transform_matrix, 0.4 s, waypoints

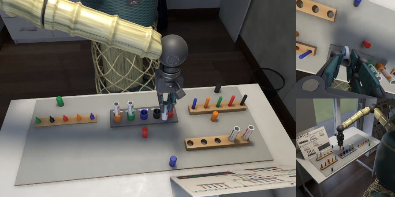R 703 -31 151, 1 1 -100, -20 -98 -1, 17. Camera 1170 -268 781, -61 22 -76, 32 95 2
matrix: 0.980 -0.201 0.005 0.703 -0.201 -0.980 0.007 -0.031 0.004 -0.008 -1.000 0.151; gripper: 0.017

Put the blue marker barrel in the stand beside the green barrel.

matrix: 0.979 -0.202 0.004 0.646 -0.202 -0.979 -0.005 -0.086 0.005 0.004 -1.000 0.152; gripper: 0.010
